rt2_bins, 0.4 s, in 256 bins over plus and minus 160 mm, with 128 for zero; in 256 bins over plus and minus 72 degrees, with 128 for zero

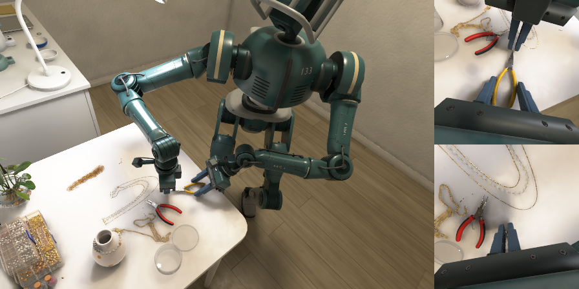R 393 -323 25, -1 -1 -100, -96 -28 2, 6. L 363 -226 16, 21 -67 -71, -95 -30 0, 45. Camera 856 -214 784, -68 4 -74, -8 99 13

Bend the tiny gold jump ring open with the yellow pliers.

0 128 128 124 128 128 128 245 128 128 128 128 128 128 184
